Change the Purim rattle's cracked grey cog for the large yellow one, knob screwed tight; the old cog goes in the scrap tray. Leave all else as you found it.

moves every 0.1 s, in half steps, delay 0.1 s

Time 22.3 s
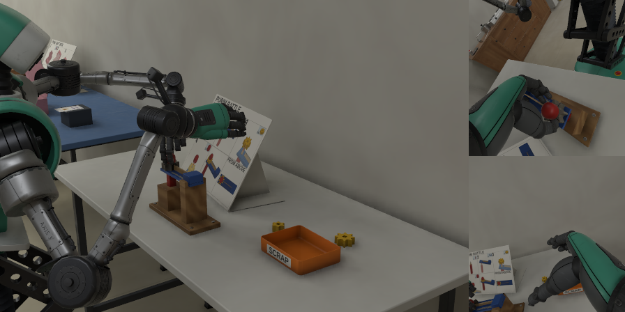C517 R488587582499550586596476515096t515488623i521606624m504606625r487607622l472604602e428639505 L450636683501600500532500595034t515478625i524428625m506429625r490460566l479461559e377581705

L499498498501602504500t500495500i500505500m500505500
L499498498501588504500t500496500i500504500m500505500
L500498500503564503500t500495500i500505500m500505500e542490467
L500498500502536501500t500501500i500505500m500505500
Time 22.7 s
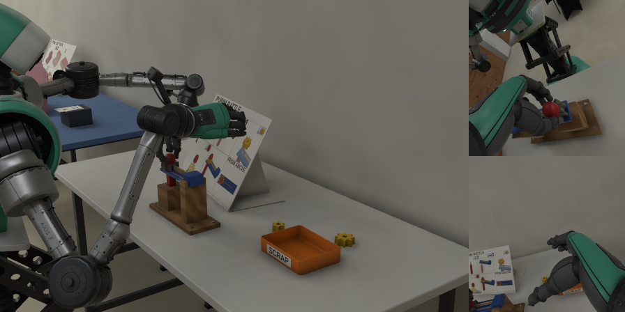C517 R488587582499550586596476515096t515488623i521606624m504606625r487607622l472604602e428639505 L450636683501600499574500567027t515475625i524432625m506433626r490460566l479461559e390581697

L498498501502502501500t500497499i500501500m500501499
L498500501501468502500t501489497i499503499m500503498r500500499l500500499
L498500501500438500500t502481495i499505498m500505497r500500497l500500497
L498500501500416500500t502480494i499508497m500508497l501500497
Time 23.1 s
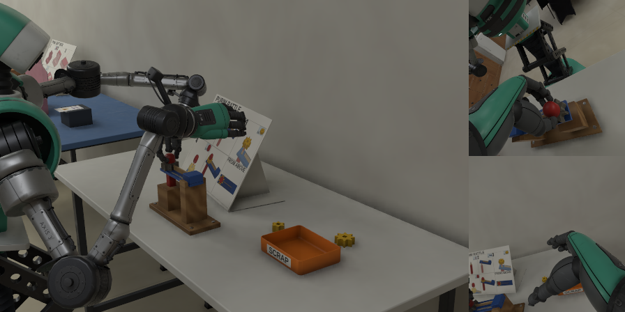C517 R488587582499550586596476515096t515488623i521606624m504606625r487607622l472604602e428639505 L450636683500600500563500578025t514474624i524433625m506435625r490460565l479461558e388581699

L498500501501400498500t503481495i499509498r500500497e424498547
L498500499499392498500r500500497l501499497
L498498499499388498500
L498500499499388498500r500500497e399496538
